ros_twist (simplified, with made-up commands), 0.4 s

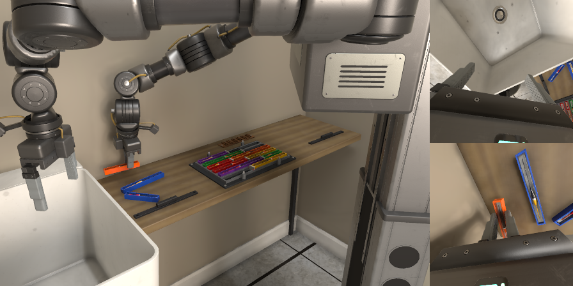R 640 -268 57, 17 -22 -96, -59 76 -28, 18. L 609 176 225, 0 0 -100, 0 -100 0, 110. Base. Camera 200 752 597, 13 -91 -41, -99 -13 -2

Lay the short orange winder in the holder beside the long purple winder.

right_twist: {linear: {x: -0.209, y: -0.029, z: 0.009}, angular: {x: 0.02, y: -0.01, z: 0.07}}
right_gripper: {position: 0.010}
left_twist: {linear: {x: 0.000, y: 0.000, z: 0.000}, angular: {x: 0.00, y: 0.00, z: 0.00}}
left_gripper: {position: 0.110}
cmd_vel: {linear: {x: 0.000, y: 0.000}, angular: {z: 0.000}}
